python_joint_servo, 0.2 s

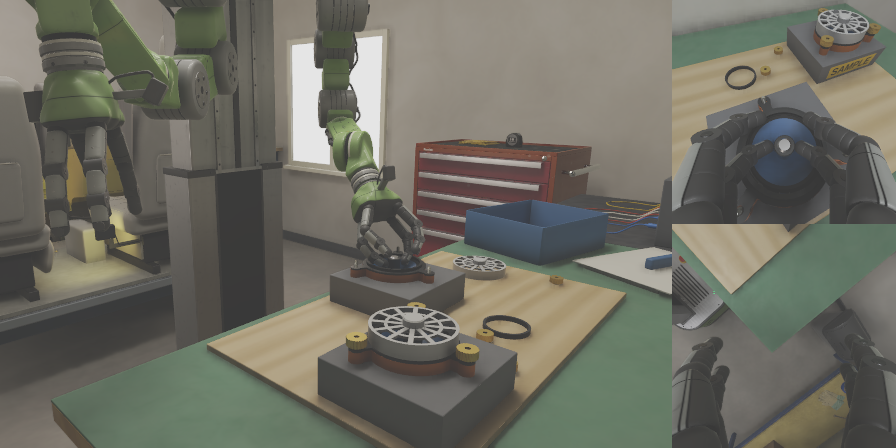R joints 52 -22 84 55 128 149 108, 357 -502 233, 15 2 -99, 78 -61 11, 126, tips 18 -74 147, 18 74 147, -18 74 147, -18 -74 147. L joints -41 -61 76 67 -11 -41 129, 424 -33 96, 69 -32 -65, -43 -91 0, 39, tips 18 28 147, 18 -27 147, -18 -19 146, -18 21 146. Torso joints 788. Base. Camera 907 -726 351, -65 72 -23, 74 67 1
right.servo_j([0.916, -0.382, 1.474, 0.961, 2.225, 2.597, 1.883])
right.gripper.move(0.126)
right.move_thumb(0.018, -0.074, 0.147)
right.move_index(0.018, 0.074, 0.147)
right.move_middle(-0.018, 0.074, 0.147)
right.move_ring(-0.018, -0.074, 0.147)
left.servo_j([-0.718, -1.069, 1.321, 1.171, -0.194, -0.710, 2.248])
left.gripper.move(0.039)
left.move_thumb(0.018, 0.028, 0.147)
left.move_index(0.018, -0.027, 0.147)
left.move_middle(-0.018, -0.019, 0.146)
left.move_ring(-0.018, 0.021, 0.146)
torso.move(0.788)
base.move(0.000, 0.000, 0.000)

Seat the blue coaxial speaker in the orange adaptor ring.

left.servo_j([-0.718, -1.066, 1.322, 1.170, -0.194, -0.713, 2.249])
left.gripper.move(0.038)
left.move_thumb(0.018, 0.027, 0.147)
left.move_middle(-0.018, -0.024, 0.146)
left.move_ring(-0.018, 0.024, 0.146)
